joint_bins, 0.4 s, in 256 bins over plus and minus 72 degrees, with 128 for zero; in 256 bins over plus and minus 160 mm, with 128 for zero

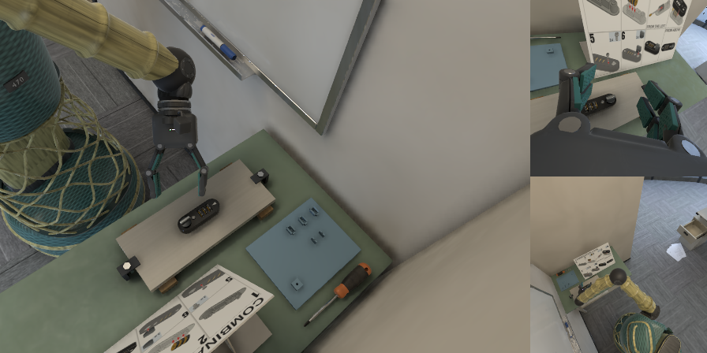R joints 143 -3 39 110 98 77 141, 716 -46 956, 47 -67 -58, -82 -57 -1, 78. Torso joints 479. Base. Camera 971 -269 1595, -17 46 -87, 87 49 10

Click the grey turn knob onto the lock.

134 129 132 127 133 132 123 194 128 128 128 128
